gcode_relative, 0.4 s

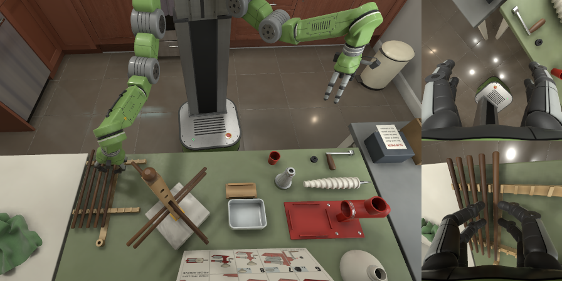R 563 -430 62, -3 -37 -93, 7 93 -37, 22, tips 19 -19 147, 18 19 147, -18 19 147, -18 -19 146. L 402 488 210, 15 13 -98, 71 -71 2, 126, tips 18 74 147, 18 -74 147, -18 -74 147, -18 74 147. Base. Camera 953 -60 854, -50 4 -86, 11 99 -2

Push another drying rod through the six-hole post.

T1 G91 G1 X0.0 Y0.5 Z-27.4 A0.0 B0.2 C-0.1 S21.9
